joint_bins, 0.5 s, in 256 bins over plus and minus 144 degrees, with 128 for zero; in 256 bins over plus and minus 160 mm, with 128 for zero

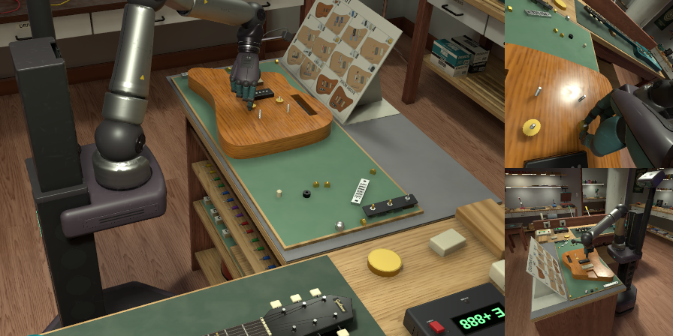R joints -47 31 -28 86 -10 95 140, 449 117 927, -1 -1 -100, -49 -87 1, 5, tips 15 33 123, 15 61 125, 6 45 63, -10 43 56, -22 42 51. Torso joints 558. Base. Camera -184 -1321 1831, 33 74 -58, 92 -39 2

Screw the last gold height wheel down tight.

128 128 128 128 128 128 128 26 123 112 133 126 144 133 128 128 128 128 128 128 128 128 128 128 128 128 128
